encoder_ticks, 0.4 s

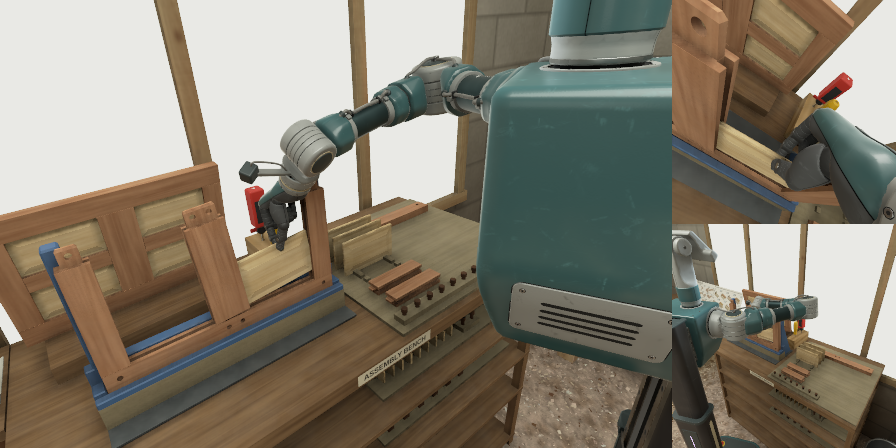R joints 93 50 -103 119 51 -78 100, 525 -135 211, -1 10 -99, 93 -37 -5, 0, tips 17 38 123, 16 54 125, 6 45 63, -10 43 56, -22 42 51. Torso joints 761. Base. Camera 69 388 567, 47 -77 -43, -87 -49 -8
3105,2619,876,3406,2629,1157,3185,0,17,38,123,16,54,125,6,45,63,-10,43,56,-22,42,51,761,0,0,2048

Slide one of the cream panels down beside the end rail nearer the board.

3092,2621,871,3405,2614,1164,3190,0,24,76,101,26,14,97,6,45,63,-11,43,55,-22,42,51,761,0,0,2048
